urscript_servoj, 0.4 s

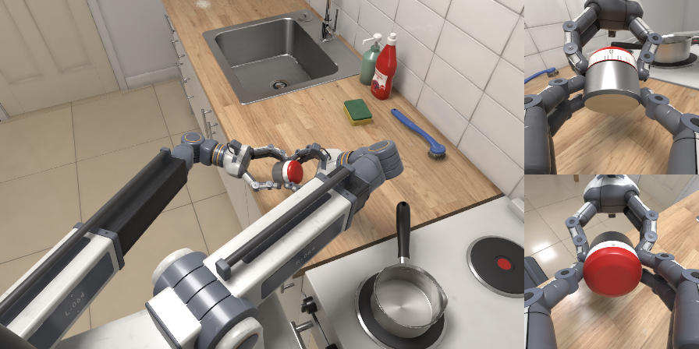R joints 68 87 32 53 -103 -30, 370 -462 1030, 63 53 -58, 74 -62 24, 54, tips 0 -36 145, 12 34 146, -12 35 146. L joints -40 76 257 86 -90 -27, 397 -438 1012, -65 -76 -7, -73 64 -23, 54, tips 0 37 145, 12 -35 146, -12 -35 147. Torso joints 682. Camera -208 -185 1755, 62 -21 -75, -36 -93 -4
servoj([1.1934, 1.5262, 0.032, 0.9232, -1.8050, -0.5266]) # right
rq_move(147) # right
set_thumb([0.000, -0.036, 0.145]) # right
set_index([0.012, 0.034, 0.146]) # right
set_middle([-0.012, 0.035, 0.146]) # right
servoj([-0.6954, 1.3295, 0.257, 1.5002, -1.5646, -0.4710]) # left
rq_move(145) # left
set_thumb([0.000, 0.037, 0.145]) # left
set_index([0.012, -0.035, 0.146]) # left
set_middle([-0.012, -0.035, 0.147]) # left
set_torso([0.682])

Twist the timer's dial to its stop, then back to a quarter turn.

servoj([1.1828, 1.5238, 0.051, 0.9210, -1.8698, 0.3741]) # right
rq_move(177) # right
set_thumb([0.000, -0.013, 0.139]) # right
set_index([0.012, 0.017, 0.142]) # right
set_middle([-0.012, 0.018, 0.142]) # right
servoj([-0.6953, 1.3293, 0.256, 1.5020, -1.5634, -0.4708]) # left
rq_move(175) # left
set_thumb([0.000, 0.015, 0.139]) # left
set_index([0.012, -0.015, 0.142]) # left
set_middle([-0.012, -0.015, 0.142]) # left
